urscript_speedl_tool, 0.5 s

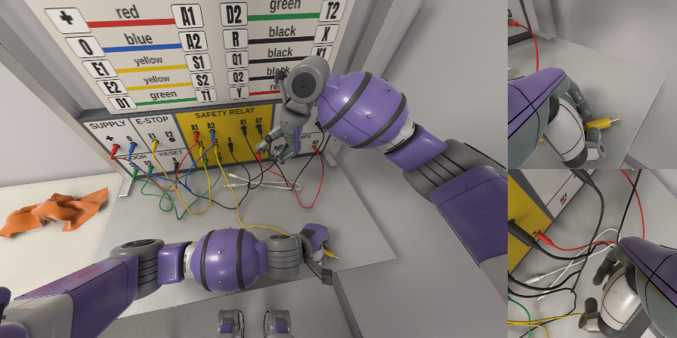R 30 355 321, -70 69 -18, 67 72 17, 11, tips 17 28 106, 17 65 108, 7 44 74, -10 40 66. L 207 535 113, 47 85 -24, -46 0 -89, 9, tips 18 -30 106, 18 -64 108, 7 -44 74, -10 -40 66. Base. Head 0 52. Camera 1362, 0 79 62, 100 0 0

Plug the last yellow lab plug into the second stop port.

speedl(in_tool([0.000, 0.000, 0.000, 0.00, 0.00, 0.00]), a=5) # right
rq_move(224) # right
set_thumb([0.000, 0.000, 0.000]) # right
set_index([0.000, 0.000, 0.000]) # right
set_middle([0.000, 0.000, 0.000]) # right
set_ring([0.000, 0.000, 0.000]) # right
speedl(in_tool([-0.007, -0.001, 0.017, 0.00, 0.00, 0.00]), a=5) # left
rq_move(234) # left
set_thumb([-0.001, -0.003, -0.001]) # left
set_index([0.000, 0.000, 0.000]) # left
set_middle([0.000, 0.000, 0.000]) # left
set_ring([0.000, 0.000, 0.000]) # left
set_base([0.000, 0.000, 0.000])
set_head([0.00, 0.00])
